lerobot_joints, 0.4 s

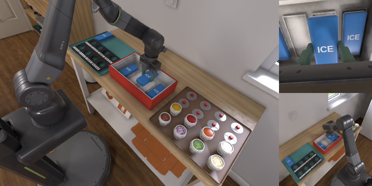R joints 11 42 84 0 55 -11, 551 -165 90, -1 0 -100, 0 -100 0, 56. Torso joints 492. Base. Camera 55 -548 689, 48 42 -77, 72 -69 7
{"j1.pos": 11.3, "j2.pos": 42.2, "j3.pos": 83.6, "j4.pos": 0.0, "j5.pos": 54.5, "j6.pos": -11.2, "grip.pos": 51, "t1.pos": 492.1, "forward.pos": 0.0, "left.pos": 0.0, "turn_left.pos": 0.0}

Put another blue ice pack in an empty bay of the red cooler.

{"j1.pos": 11.3, "j2.pos": 47.1, "j3.pos": 85.8, "j4.pos": -0.2, "j5.pos": 47.1, "j6.pos": -11.1, "grip.pos": 43, "t1.pos": 492.3, "forward.pos": -0.1, "left.pos": -0.1, "turn_left.pos": 0.0}
